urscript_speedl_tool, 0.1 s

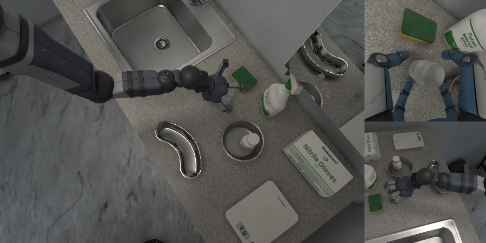R 165 841 314, 59 81 8, 14 0 -99, 94, tips 0 -55 146, 55 0 147, 0 55 147, -55 0 147. Base. Camera 904, -1 97 24, 100 1 0

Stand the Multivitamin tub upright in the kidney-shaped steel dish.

speedl(in_tool([0.000, 0.000, 0.000, 0.00, 0.00, 0.00]), a=5)
rq_move(131)
set_thumb([0.000, 0.218, 0.000])
set_index([0.000, 0.000, 0.000])
set_middle([0.000, -0.146, -0.002])
set_ring([0.000, 0.000, 0.000])
set_base([0.000, 0.000, 0.00])
